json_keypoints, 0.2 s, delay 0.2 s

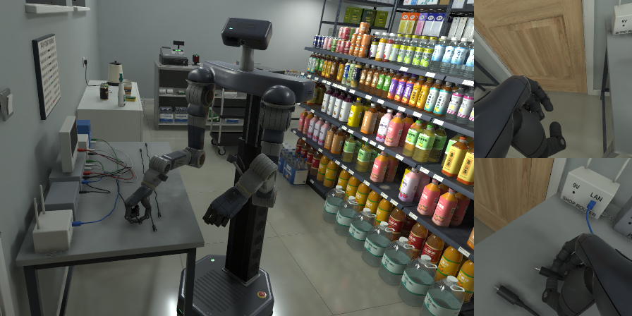R 505 -53 11, 10 35 -93, 96 -28 0, 0, tips 18 36 105, 19 56 107, 7 44 67, -10 40 59, -21 40 54. L 440 269 154, -1 -34 -94, -100 0 1, 9, tips 18 -30 106, 18 -64 108, 6 -44 74, -10 -40 66, -21 -40 59. Base. Camera 1132 901 752, -72 -59 -37, -66 74 10
{"right": {"points": [493.1, -94.1, 122.8, 495.7, -49.8, 10.8, 514.9, -55.4, 10.9], "thumb": [18.5, 35.9, 105.2], "index": [19.3, 56.3, 107.1], "middle": [6.6, 43.7, 67.0], "ring": [-9.6, 39.9, 59.4], "little": [-21.2, 39.7, 53.8]}, "left": {"points": [440.8, 310.6, 266.9, 425.8, 269.3, 154.3, 454.5, 269.4, 154.1], "thumb": [17.9, -30.2, 106.1], "index": [17.6, -64.2, 107.9], "middle": [5.9, -43.5, 73.7], "ring": [-9.8, -40.0, 66.1], "little": [-21.1, -39.6, 59.5]}, "base": [0.0, 0.0, 0.000]}

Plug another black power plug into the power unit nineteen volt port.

{"right": {"points": [493.1, -94.0, 153.9, 495.7, -49.7, 41.9, 514.9, -55.3, 41.9], "thumb": [18.5, 41.9, 102.3], "index": [20.3, 49.2, 103.1], "middle": [6.6, 44.2, 63.0], "ring": [-9.6, 41.1, 56.0], "little": [-21.4, 41.2, 51.1]}, "left": {"points": [440.3, 310.7, 266.9, 425.1, 269.5, 154.3, 454.2, 269.6, 154.1], "thumb": [18.3, -29.6, 106.3], "index": [18.0, -64.5, 108.3], "middle": [5.7, -43.8, 73.7], "ring": [-9.8, -39.9, 66.1], "little": [-21.7, -39.6, 58.8]}, "base": [-0.1, -0.1, 0.000]}
